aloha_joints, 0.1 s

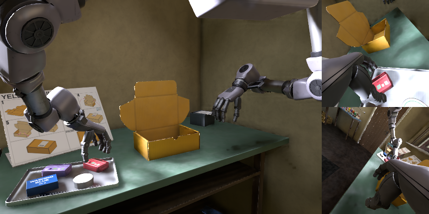R joints -11 13 104 -123 101 83, 261 -122 907, -4 13 -99, -26 96 14, 62, tips 15 8 124, 24 85 125, 5 85 125, -14 85 121, -36 86 110. L joints -38 50 86 -75 36 90, 246 402 832, 0 -1 -100, -68 73 -1, 73, tips 15 -3 124, 24 -90 125, 5 -91 125, -15 -91 122, -37 -90 109. Torso joints 571. Base. Camera -480 366 1109, 95 -26 -17, -27 -96 -3
[-0.662, 0.881, 1.509, -1.307, 0.635, 1.563, 0.76, 0.015, -0.003, 0.124, 0.024, -0.090, 0.125, 0.005, -0.091, 0.125, -0.015, -0.091, 0.122, -0.037, -0.090, 0.109, -0.195, 0.220, 1.818, -2.150, 1.755, 1.450, 0.65, 0.015, 0.008, 0.124, 0.024, 0.085, 0.125, 0.005, 0.085, 0.125, -0.014, 0.085, 0.121, -0.036, 0.086, 0.110, 0.571, 0.000, 0.000, 0.000]

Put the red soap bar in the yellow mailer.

[-0.594, 0.796, 1.418, -1.355, 0.685, 1.507, 0.77, 0.015, -0.003, 0.124, 0.024, -0.091, 0.125, 0.005, -0.090, 0.125, -0.014, -0.091, 0.122, -0.037, -0.091, 0.109, -0.195, 0.220, 1.818, -2.149, 1.754, 1.450, 0.65, 0.015, 0.008, 0.124, 0.024, 0.085, 0.125, 0.005, 0.085, 0.125, -0.015, 0.085, 0.121, -0.037, 0.086, 0.110, 0.571, 0.000, 0.000, 0.000]
